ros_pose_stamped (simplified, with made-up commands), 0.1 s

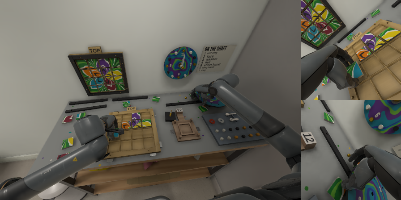R 573 -421 57, 4 -13 -99, 94 34 -1, 59, tips 17 9 124, 27 85 125, 6 84 125, -13 40 67. L 456 100 54, -1 0 -100, -100 9 1, 44, tips 17 -14 124, 26 -75 125, 6 -75 125, -13 -42 57. Base. Camera 131 -17 548, 71 -15 -69, -21 -98 0
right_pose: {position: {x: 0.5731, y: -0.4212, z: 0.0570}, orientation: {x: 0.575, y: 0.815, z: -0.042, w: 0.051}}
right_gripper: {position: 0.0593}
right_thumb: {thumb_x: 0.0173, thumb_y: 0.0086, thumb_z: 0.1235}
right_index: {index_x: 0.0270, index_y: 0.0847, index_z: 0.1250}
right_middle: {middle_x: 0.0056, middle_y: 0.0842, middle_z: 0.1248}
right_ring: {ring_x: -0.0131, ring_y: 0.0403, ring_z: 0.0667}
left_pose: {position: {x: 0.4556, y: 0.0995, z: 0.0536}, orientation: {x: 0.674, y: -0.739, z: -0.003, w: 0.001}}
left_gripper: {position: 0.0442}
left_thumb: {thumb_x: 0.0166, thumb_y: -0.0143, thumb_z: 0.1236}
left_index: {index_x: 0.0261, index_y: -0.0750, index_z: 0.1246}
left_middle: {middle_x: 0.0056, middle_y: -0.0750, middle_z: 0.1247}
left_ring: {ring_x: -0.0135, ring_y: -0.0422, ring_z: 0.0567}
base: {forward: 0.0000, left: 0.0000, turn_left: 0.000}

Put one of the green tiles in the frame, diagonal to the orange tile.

right_pose: {position: {x: 0.5732, y: -0.4227, z: 0.0569}, orientation: {x: 0.575, y: 0.815, z: -0.043, w: 0.051}}
right_gripper: {position: 0.0586}
right_thumb: {thumb_x: 0.0165, thumb_y: 0.0094, thumb_z: 0.1235}
right_index: {index_x: 0.0267, index_y: 0.0842, index_z: 0.1249}
right_middle: {middle_x: 0.0056, middle_y: 0.0844, middle_z: 0.1248}
right_ring: {ring_x: -0.0133, ring_y: 0.0403, ring_z: 0.0668}
left_pose: {position: {x: 0.4553, y: 0.1003, z: 0.0521}, orientation: {x: 0.672, y: -0.740, z: -0.004, w: 0.001}}
left_gripper: {position: 0.0297}
left_thumb: {thumb_x: 0.0175, thumb_y: -0.0248, thumb_z: 0.1226}
left_index: {index_x: 0.0251, index_y: -0.0686, index_z: 0.1237}
left_middle: {middle_x: 0.0056, middle_y: -0.0697, middle_z: 0.1235}
left_ring: {ring_x: -0.0133, ring_y: -0.0415, ring_z: 0.0571}
